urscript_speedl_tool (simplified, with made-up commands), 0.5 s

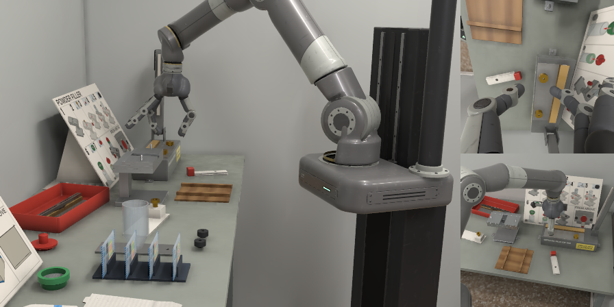R -181 339 1833, -5 100 0, -100 -5 2, 49, tips 0 -37 176, 30 122 159, 0 35 178, -30 124 157. Base. Camera 493, 0 22 98, 100 -2 0

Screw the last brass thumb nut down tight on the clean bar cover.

speedl(in_tool([-0.016, -0.122, -0.160, 0.06, 0.00, 0.00]), a=5)
rq_move(172)
set_thumb([0.000, 0.000, 0.000])
set_index([0.000, 0.000, 0.000])
set_middle([0.000, 0.000, 0.000])
set_ring([0.000, 0.000, 0.000])
set_base([0.000, 0.000, 0.000])
